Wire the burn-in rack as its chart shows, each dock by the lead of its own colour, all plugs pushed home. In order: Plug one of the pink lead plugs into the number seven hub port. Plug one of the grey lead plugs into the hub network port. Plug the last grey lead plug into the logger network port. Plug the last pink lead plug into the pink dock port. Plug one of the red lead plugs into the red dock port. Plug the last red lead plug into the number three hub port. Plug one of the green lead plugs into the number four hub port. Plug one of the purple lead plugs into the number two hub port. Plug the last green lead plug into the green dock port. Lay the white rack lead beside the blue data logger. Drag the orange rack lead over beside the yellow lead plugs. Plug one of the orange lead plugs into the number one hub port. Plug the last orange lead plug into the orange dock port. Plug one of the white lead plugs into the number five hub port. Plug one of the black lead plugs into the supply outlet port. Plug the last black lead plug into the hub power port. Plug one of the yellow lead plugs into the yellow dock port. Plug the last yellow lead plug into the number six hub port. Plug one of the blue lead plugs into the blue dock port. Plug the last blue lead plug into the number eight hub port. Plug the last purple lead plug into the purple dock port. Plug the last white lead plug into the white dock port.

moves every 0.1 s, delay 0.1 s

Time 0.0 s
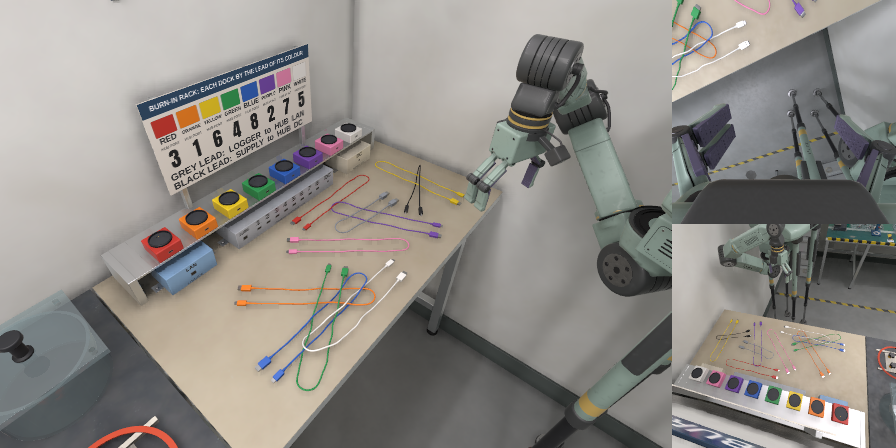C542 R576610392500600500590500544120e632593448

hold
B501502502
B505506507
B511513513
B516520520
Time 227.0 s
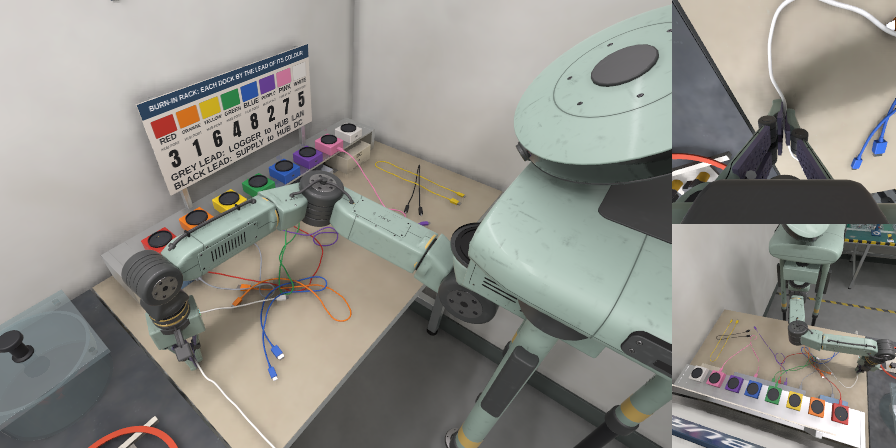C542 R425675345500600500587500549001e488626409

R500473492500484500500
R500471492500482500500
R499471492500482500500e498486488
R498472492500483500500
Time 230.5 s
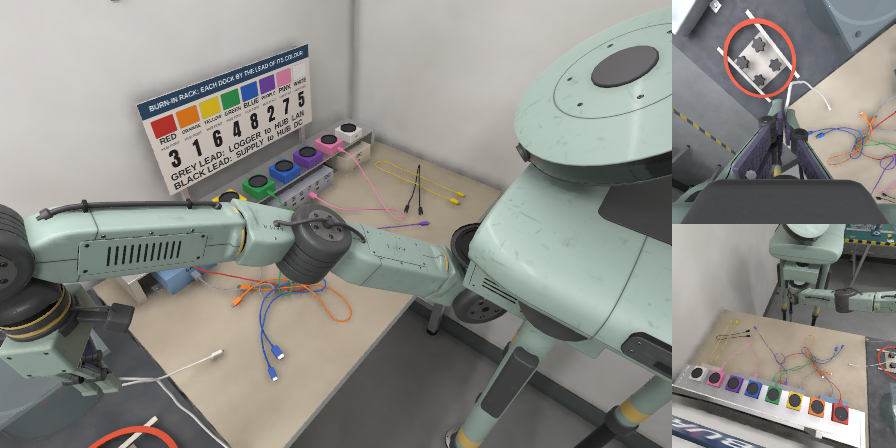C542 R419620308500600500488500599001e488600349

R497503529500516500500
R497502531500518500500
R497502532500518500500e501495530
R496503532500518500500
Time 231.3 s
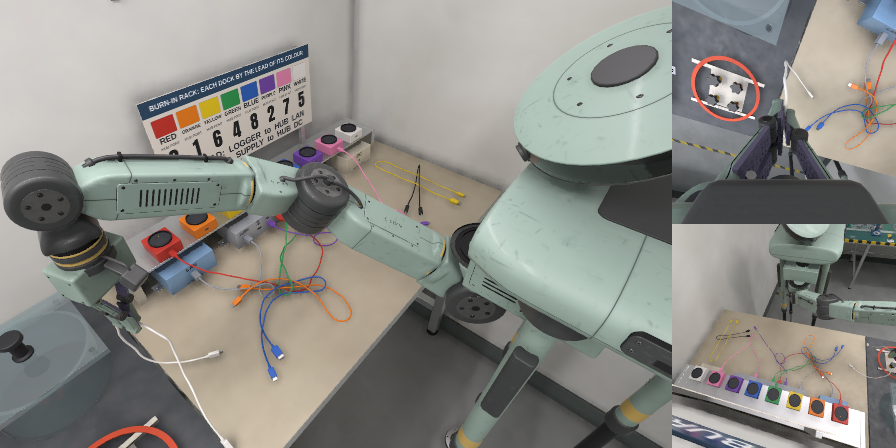C542 R417623333500600500535500594001e488598374

R496505531500518500500e505498522
R496507530500519500500
R495509527500518500500
R493513524500518500500
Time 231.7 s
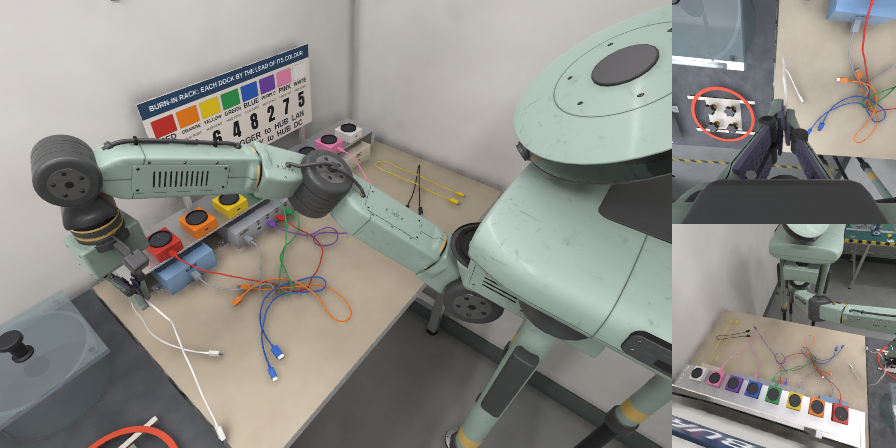C542 R415626347500600500561500579001e490598384

R491516521500518500500
R491518518500518500500
R491522517500519500500e500506509
R491523517500519500500
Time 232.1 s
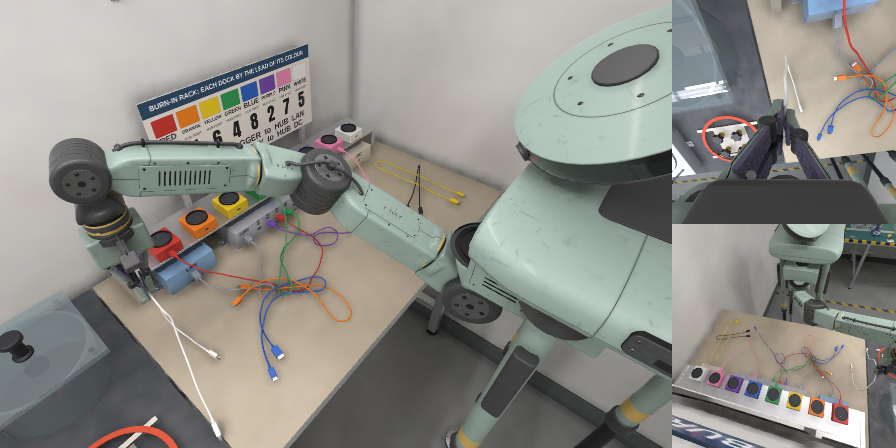C542 R412633356500600500580500560001e490600389

R491523516500518500500
R490523515500518500500
R491523515500518500500
R493518513500514500500
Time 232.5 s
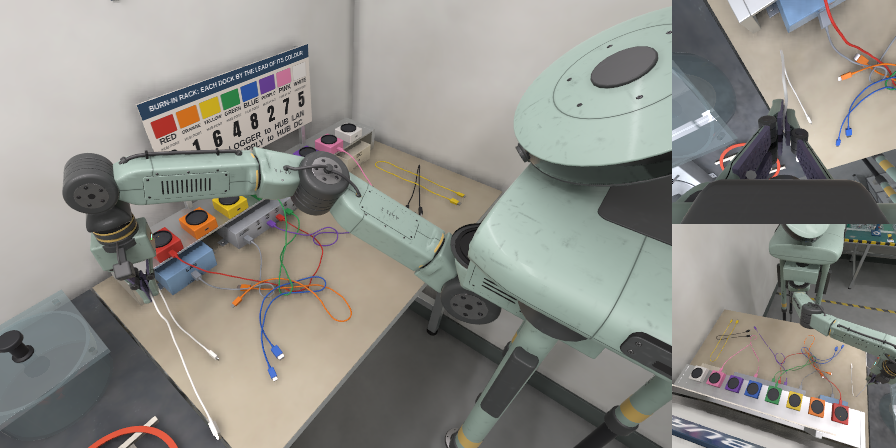C542 R408643362500600500593500537001e489604393

R495513510500510500500
R497506505
hold
R500500500500500501500
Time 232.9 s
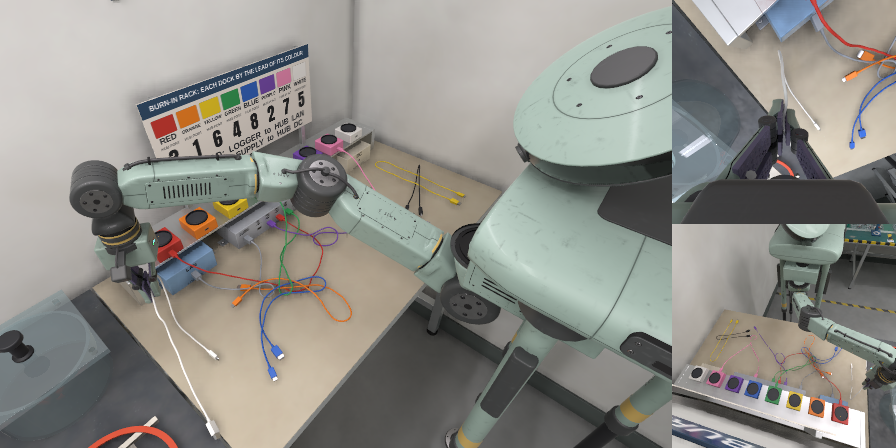C542 R406647366501600500597499525001e489607395

hold
hold
R500499500
hold
hold
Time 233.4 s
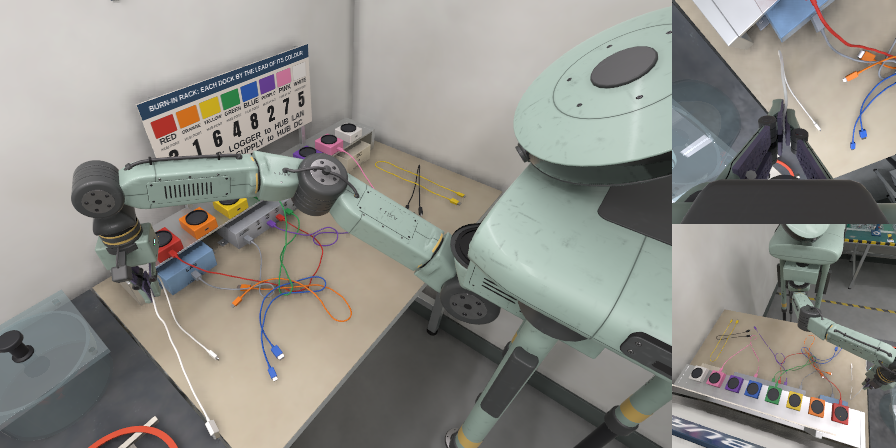C542 R406647366500600500597500525001e489607396

hold
hold
R499504503500504500500
R499508506500508500500e501499504
R499513510500512500500
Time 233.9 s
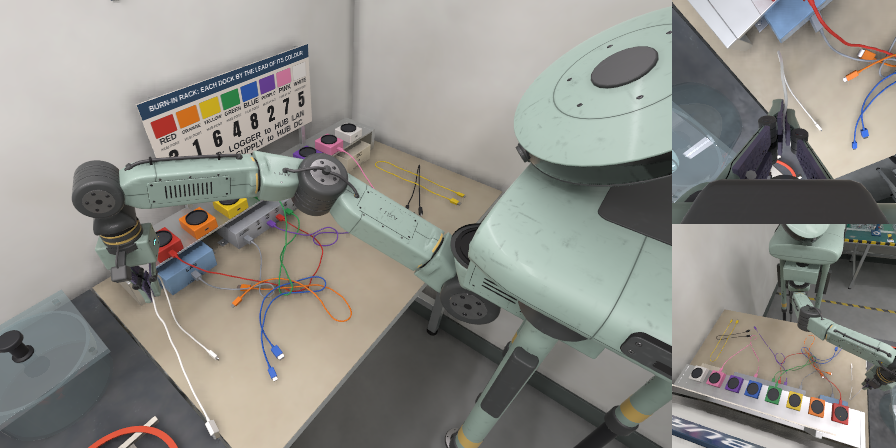C542 R406648367500600500598500521001e489607396

R500515512500514500500
R500519512500514500500
R499522511500514500500
R499524505500512500500
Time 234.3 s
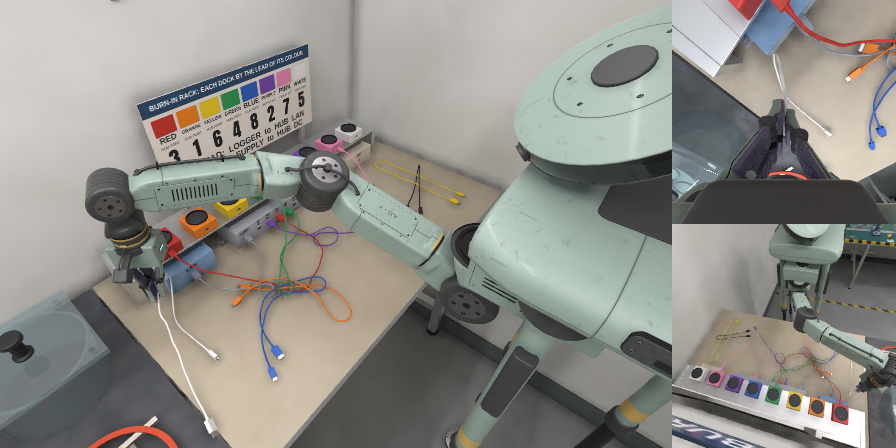C542 R406655371500600500600500502001e490608400

R499524500500509500500
R499524497500508500500e499506503
R499525498500507500500
R498525499500507500500
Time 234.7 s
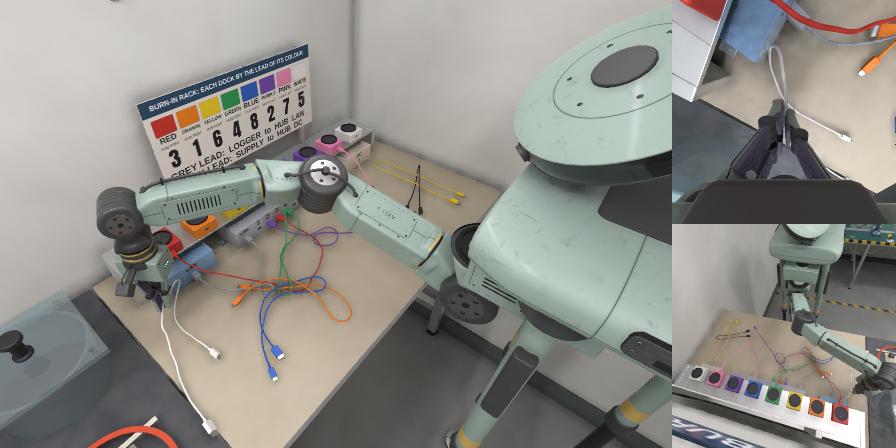C542 R405664372500600500599500489001e490611403

R497525500500507500500
R498519499500505500500
R499513499500503500500
R499506500500502500500
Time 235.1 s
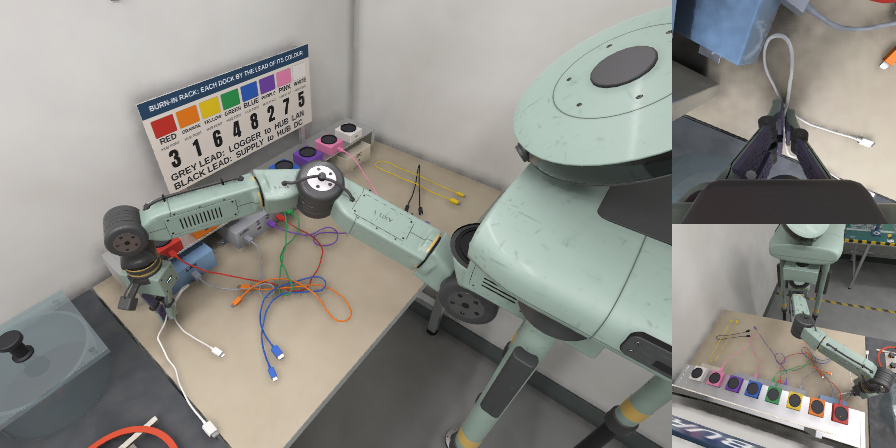C542 R404674371500600500598500480001e489616404

hold
hold
hold
hold
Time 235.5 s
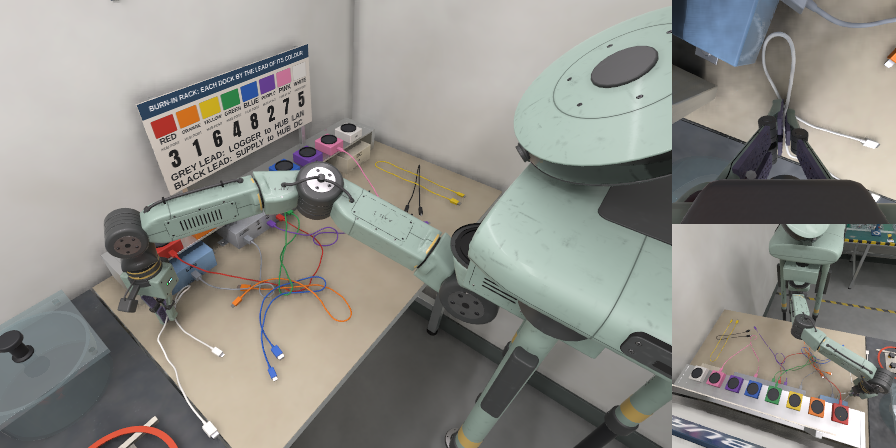C542 R404676371500600500598500478001e488616404

hold
hold
hold
hold
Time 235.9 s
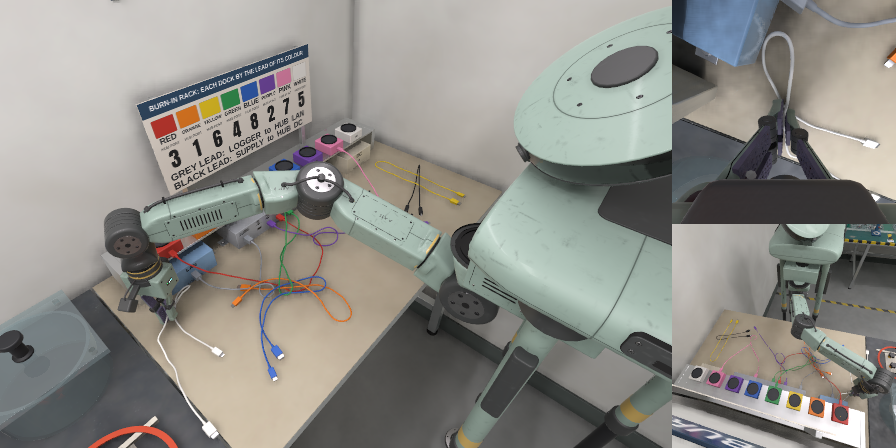C542 R404676371500600500598500478001e488616404

hold
R500500499500500500517
hold
hold
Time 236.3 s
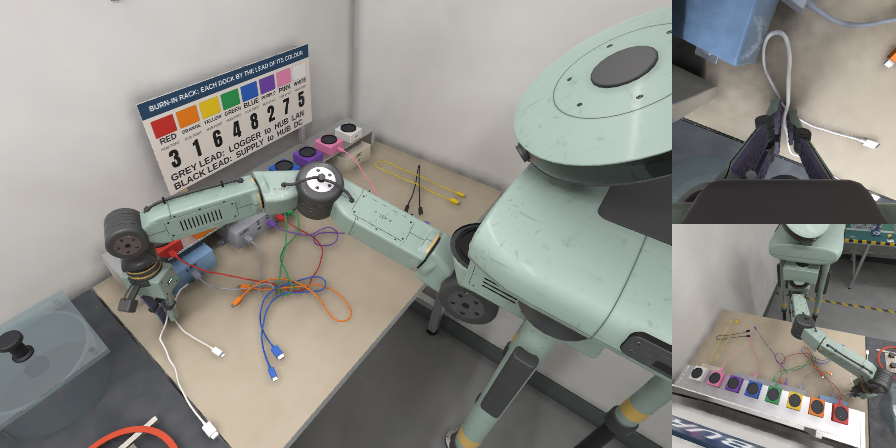C542 R404676371500600500598500478006e488616404

hold
hold
hold
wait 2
R501490500
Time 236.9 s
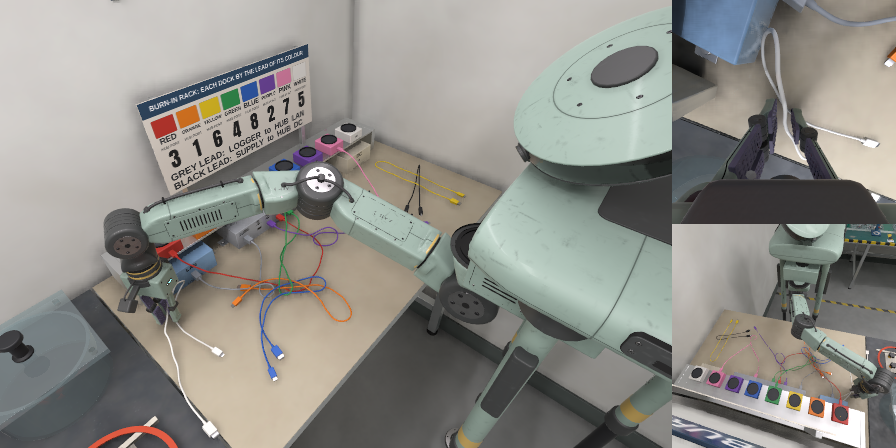C542 R404676371500600500598500478018e488616404

R503479500
R510469499500498501500
R518468499500495500500e511488513
R530476499500492500500e516495524
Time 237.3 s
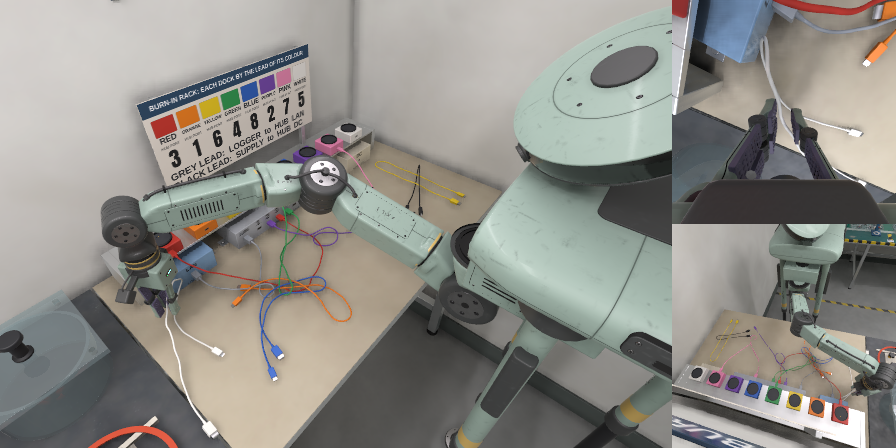C542 R406668371500600500598500479018e490613404

R538487499499490499500
R544492500500488499500
R545491501500487499500e523499532
R545492501500487499500e521507532
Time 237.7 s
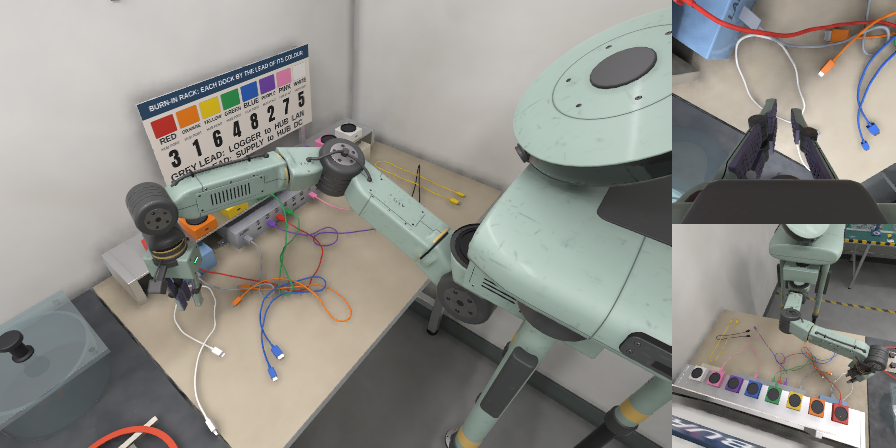C542 R423660370499600501600501495018e498610415

R544493502499487499500
R544494502500487499500
R544495502500488499500
R544497502500487499500
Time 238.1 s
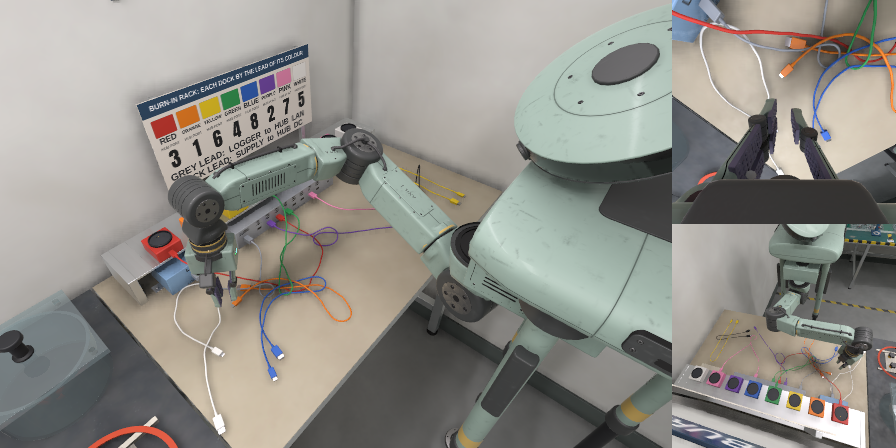C542 R439657371499600500599501512018e509611427

R545500503499486499500e526501520
R544504504499486498500
R544507504500487498500
R542510504500487499500
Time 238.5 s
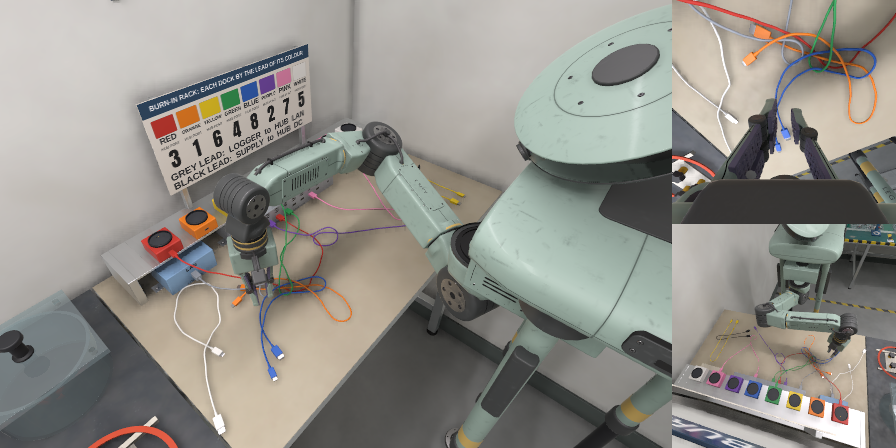C542 R460657372499600500594501533018e520612436

R542511505500486499500e526509517
R542512506500486499500e530504516
R543512506499486499500
R542514505499486499500
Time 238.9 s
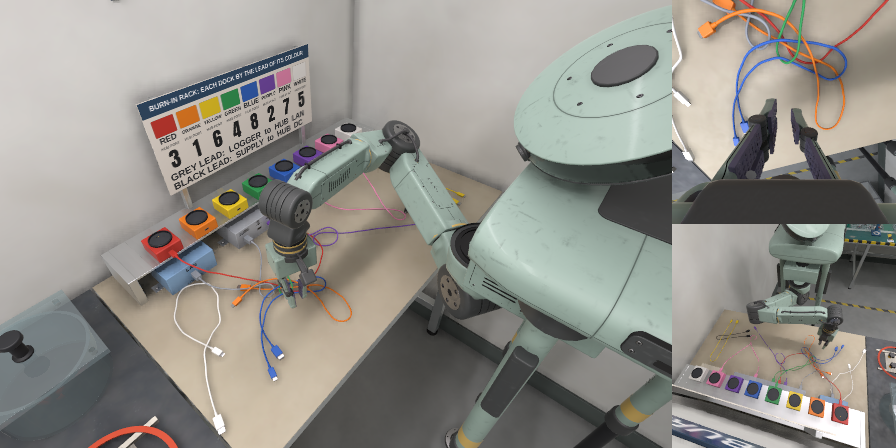C542 R478662374499600501586501551018e531615443

R539517504500487499500
R526519503500492498500e516512509
R511518502500497498500
R502512501500499499500
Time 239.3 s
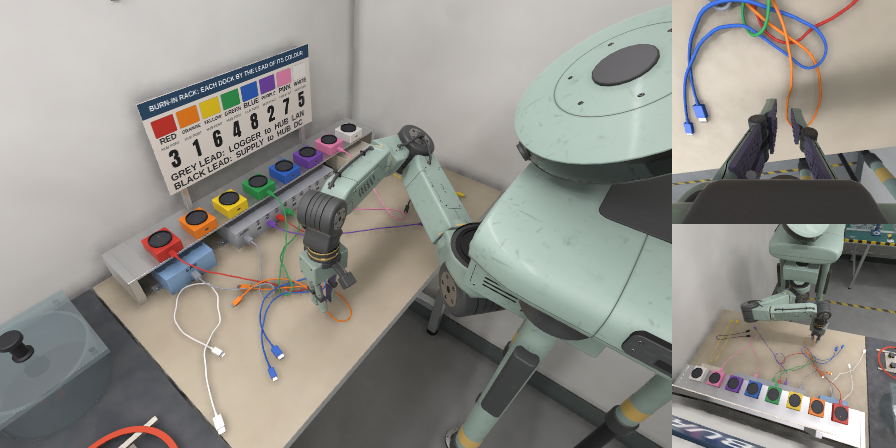C542 R491668375499600500578501563018e542620449

hold
hold
hold
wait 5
R501503499
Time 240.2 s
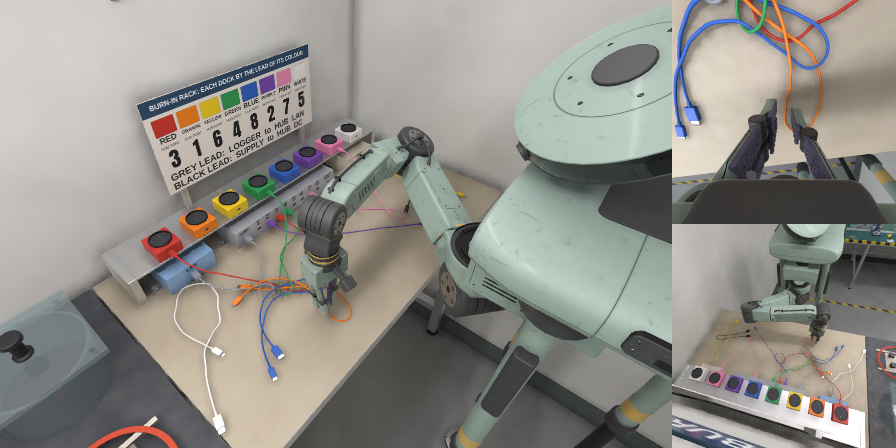C542 R491671376500600500577500563018e542622449

R502505498500499500500
R504507497
R506509496500499500500
R506510496500499500500
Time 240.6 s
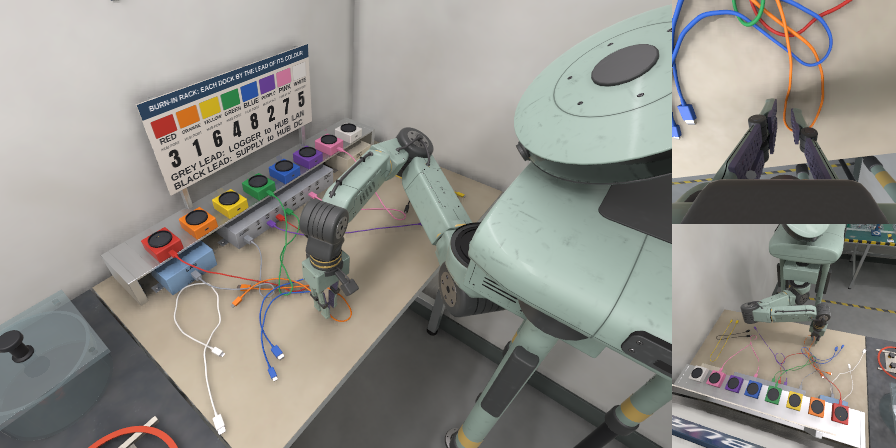C542 R492673375500600500577500564018e542622450

R504510496
R502509497
R501507499
hold
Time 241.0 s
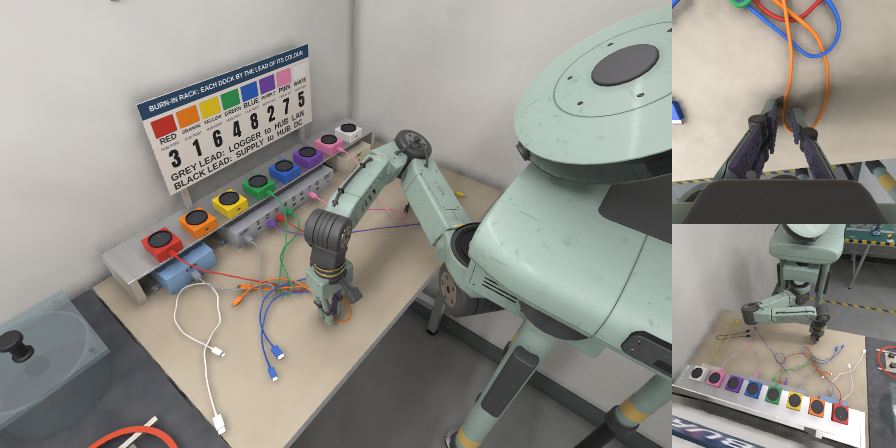C542 R494677373500600500576500565018e541624450

hold
R500500500
hold
R500501500500500500482
hold
R500500500
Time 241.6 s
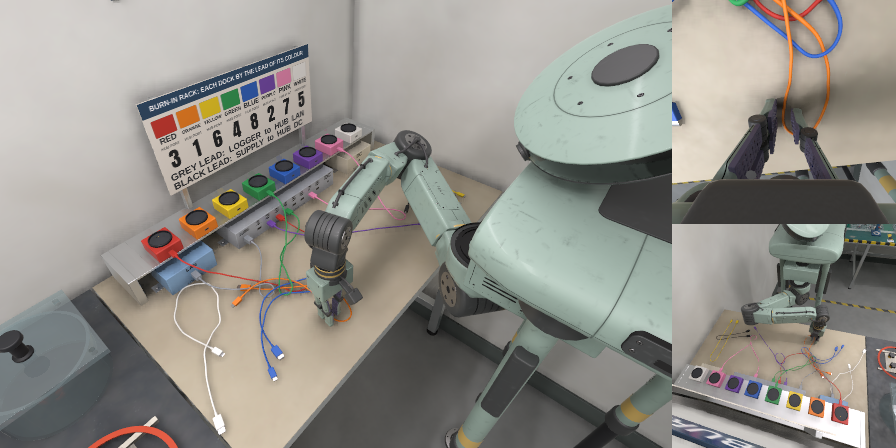C542 R494678373500600500576500565016e541624450

hold
hold
hold
hold
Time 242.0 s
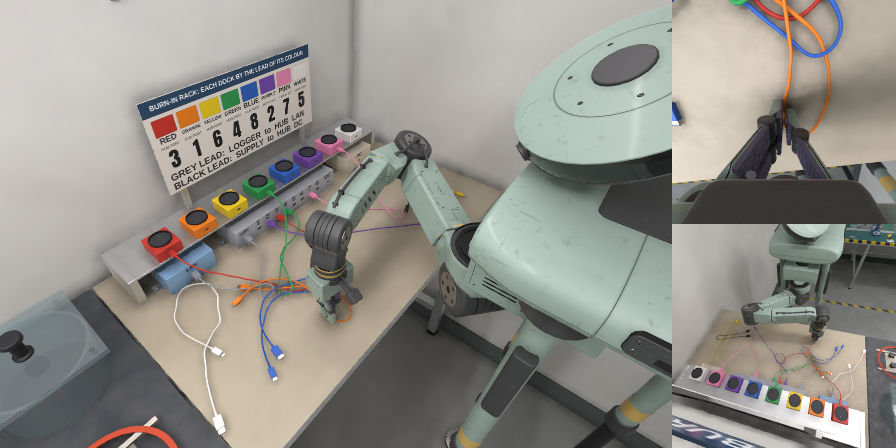C542 R494678373500600500576500565002e541624450

hold
hold
hold
R501500502500496500500
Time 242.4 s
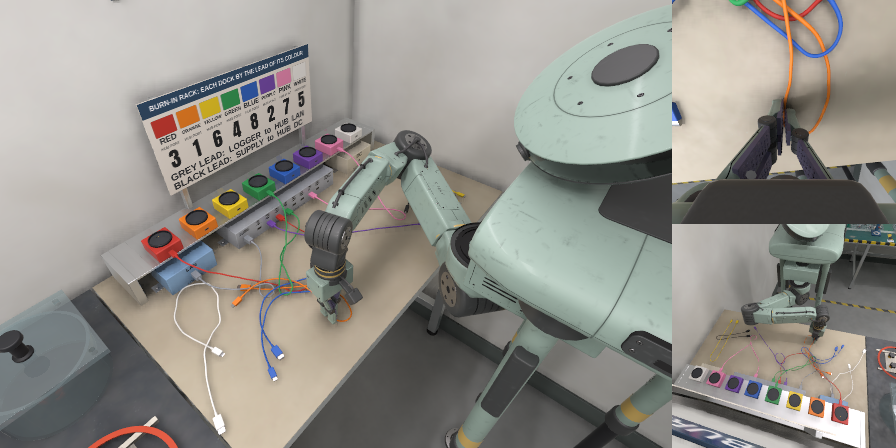C542 R494678373500600500576500565001e541624450

R502500504500491500500
R503500505500486500500
R504500506500483500500
R505500507500482500500
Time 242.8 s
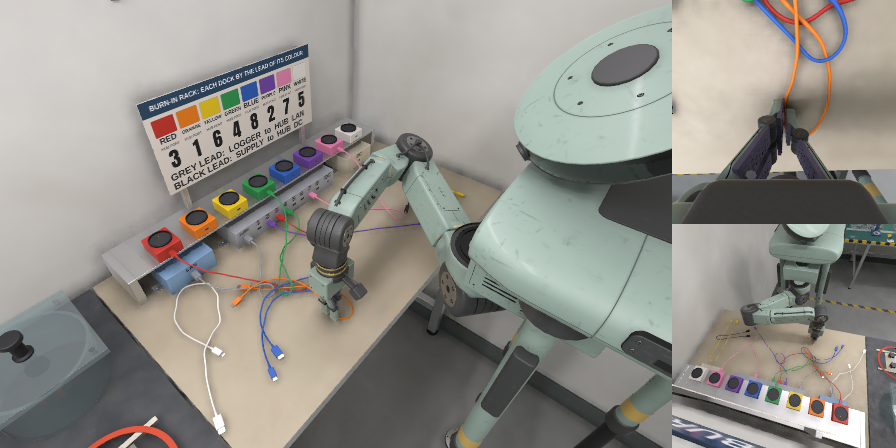C542 R495678375500600500566500575001e542627451

R505500507500481500500
R505500507500481500500
R505500507500482500500e508507502
R505500508500482500500e512498501
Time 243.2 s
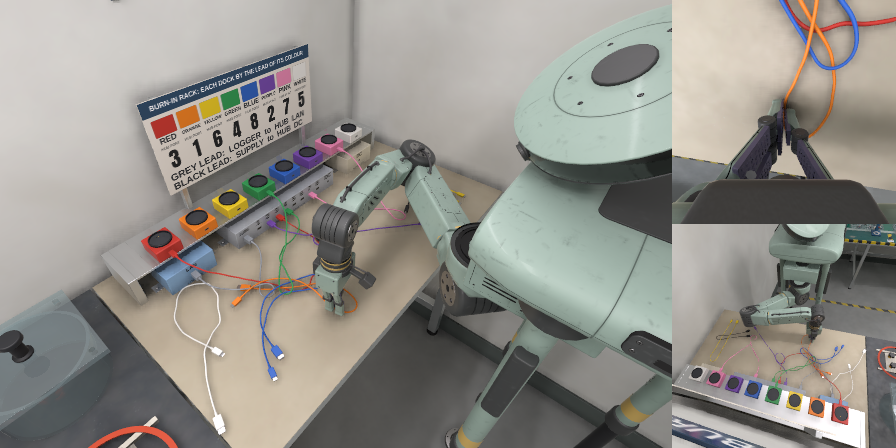C542 R497678378500600500543500590001e545632452

R506500508501482499500e514492502
R506499509500481500500
R506499510500482500500e514505503
R506499511500482500500e517500502
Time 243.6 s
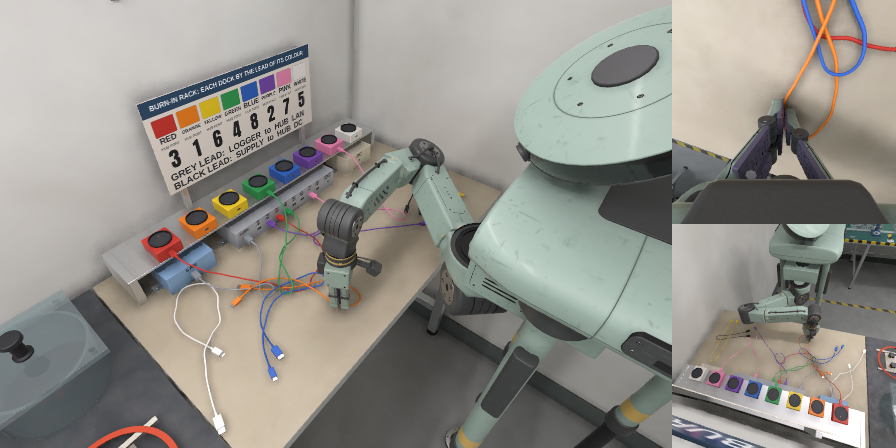C542 R500677381500600500517500599001e551632453

R507500512500482500500e520494501
R506501513500482500500e521499502
R507502515500482500500e522500501
R508502517500481500500e526499500
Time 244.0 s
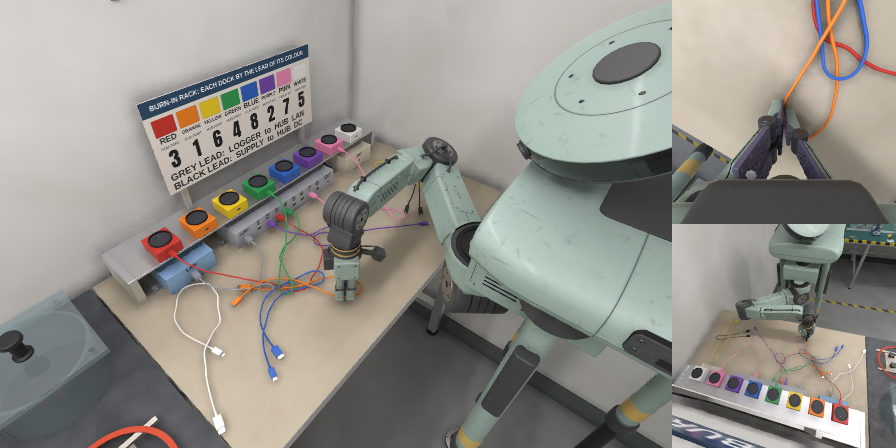C542 R502677386500600500494500600001e559632454

R510500519501481500500
R511500521501481500500e530503499
R511500523500482500500e534498496
R510499523500482500500e534493494
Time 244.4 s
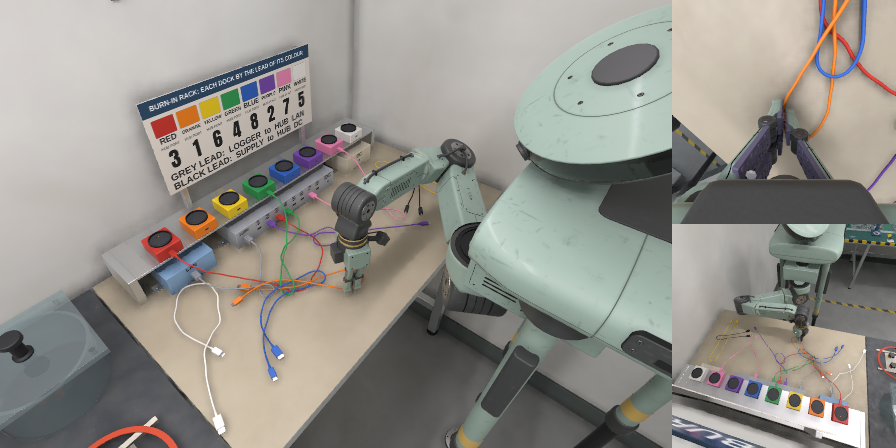C542 R507678395500600500464500593001e571633455

R509499522500482500500e531494494
R510499521500482500500e527502495
R511500522501482500500e528502494
R513500521501483500500e529498492
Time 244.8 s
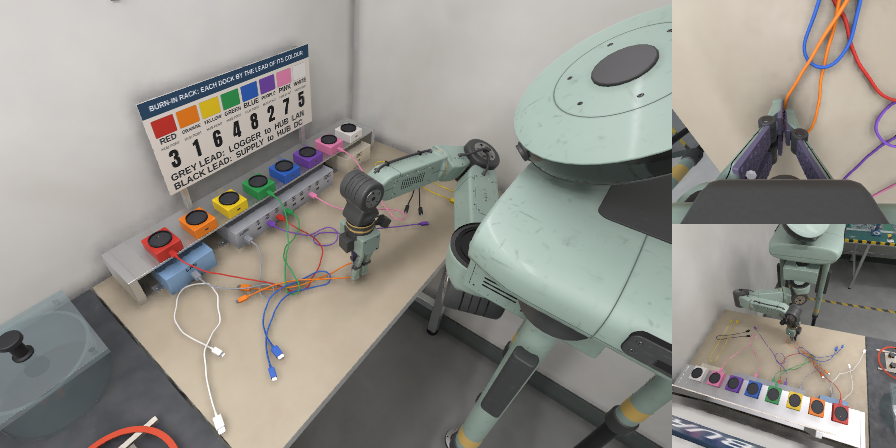C542 R511677404500600499440500580001e585632452

R514500520500485499500e528501492
R515500519500487500500e529501490
R518501519500488500500e532497486
R519500517501489500500
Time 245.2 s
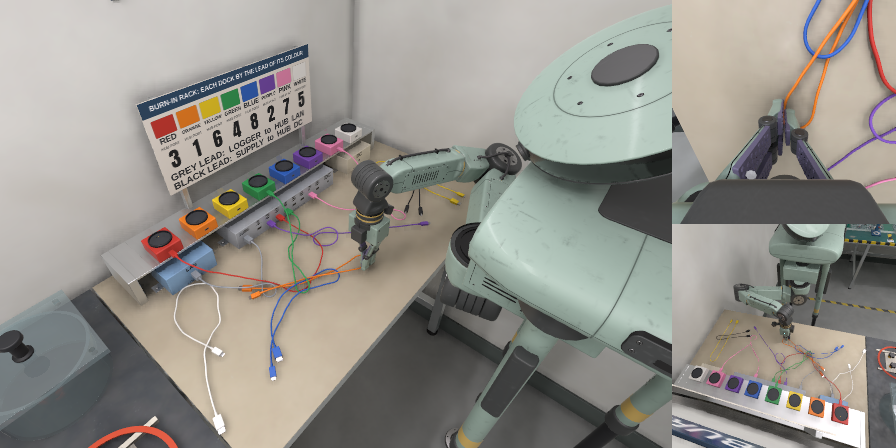C542 R517678413500600500425500566000e597633448

R519500517501490500500e529499485
R518500517500490500500e529494483
R518500517500490499500
R515500513500492500500e520500487
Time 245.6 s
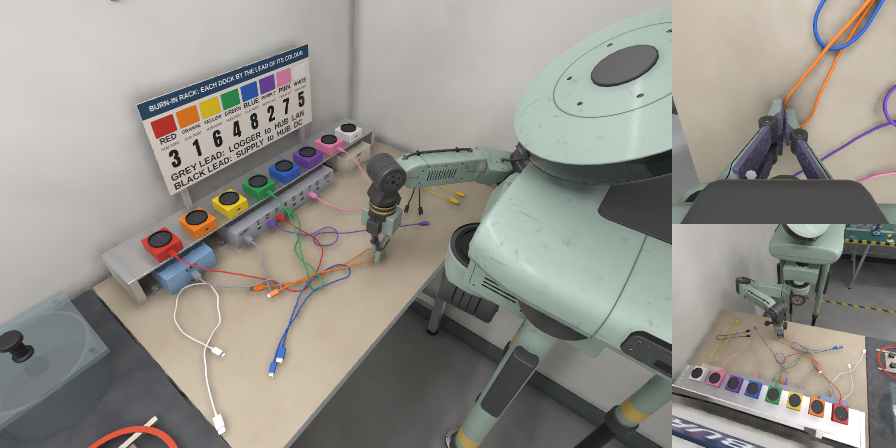C542 R525678420500600500416500554000e611632442

R511500509501495500500e516496489
R507500504
hold
hold
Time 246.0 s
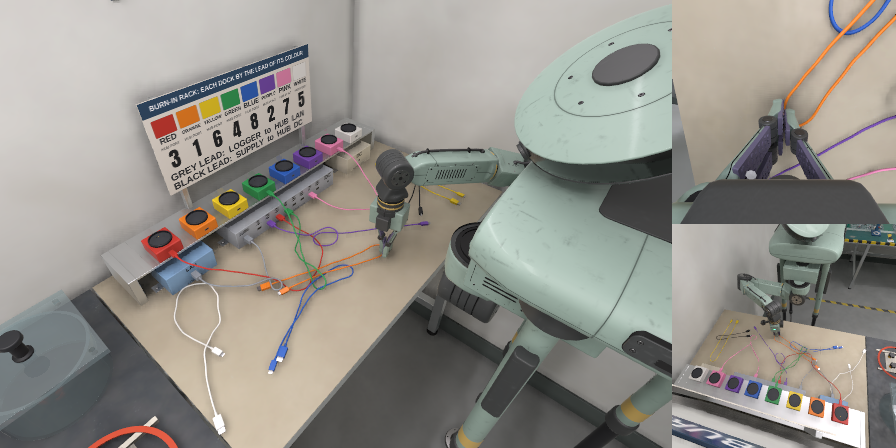C542 R529678423500600500412500548000e617632437

hold
hold
hold
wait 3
R503500502499499500500
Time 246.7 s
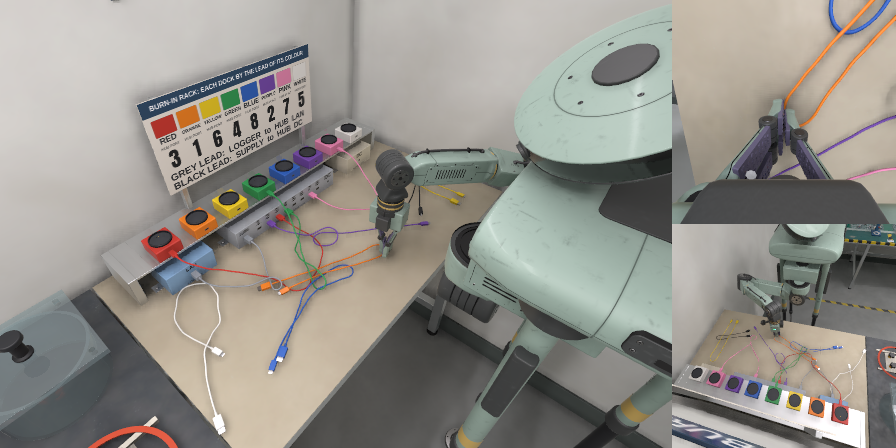C542 R529678423500600501412500548000e617632437

R507500505
R512500507500499500500e513502490
R515500508e518494484
R515500508500499500500e519488481
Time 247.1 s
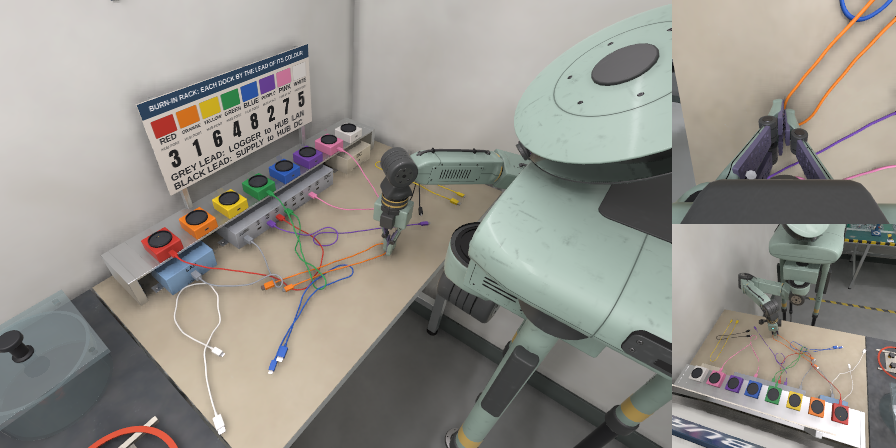C542 R533678425500600500412500547000e620633435

R515500509500499500500
R516500510
R516501509500499500500e515506487
R517501509
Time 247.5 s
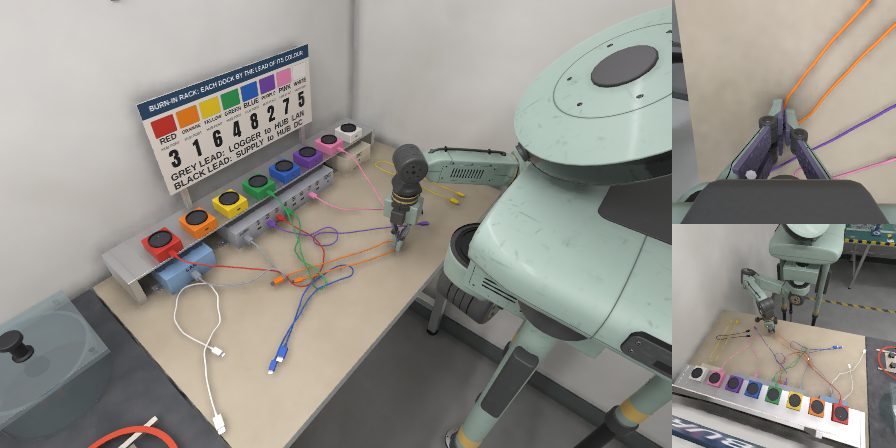C542 R539678428500600500411500546000e628632428

R517500509500498499500
R518500510e514496482
R516500509e514486479
R513500507501499500500
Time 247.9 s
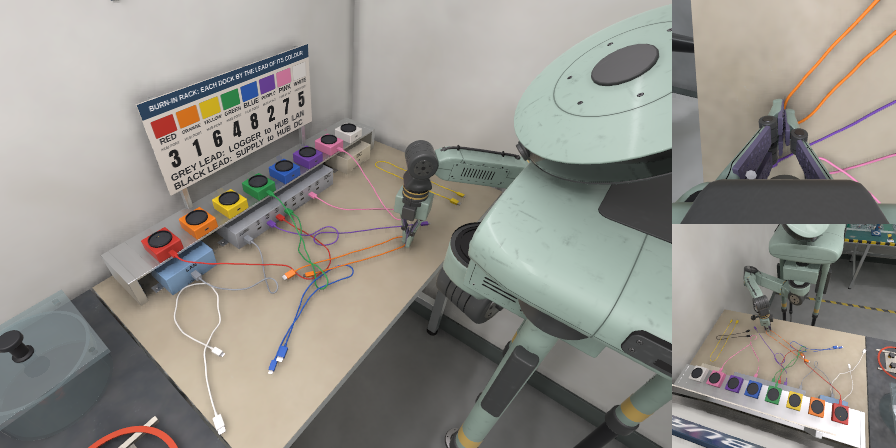C542 R547678432500600500410500544000e634633422

R508501505
R505501502
hold
hold
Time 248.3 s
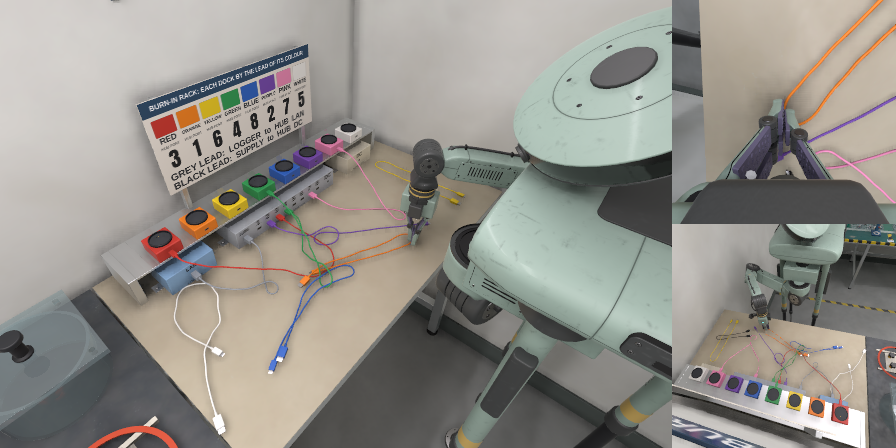C542 R550678434499600500410499543000e637632417

hold
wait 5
R503500502
R507499503e504498494
R512500504
